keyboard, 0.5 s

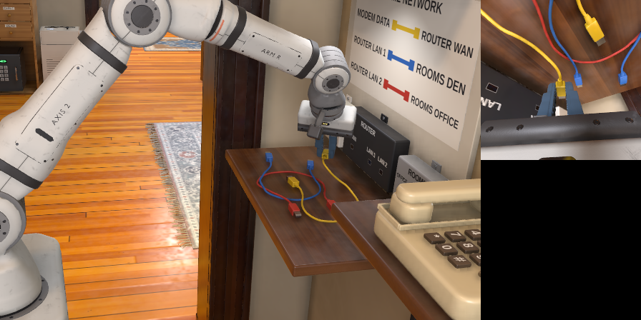R 205 445 1162, 13 89 44, -96 0 29, 14. Camera 1370, 2 38 93, 100 -5 0

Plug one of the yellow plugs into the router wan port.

> d1 r3 w10 e20 x14
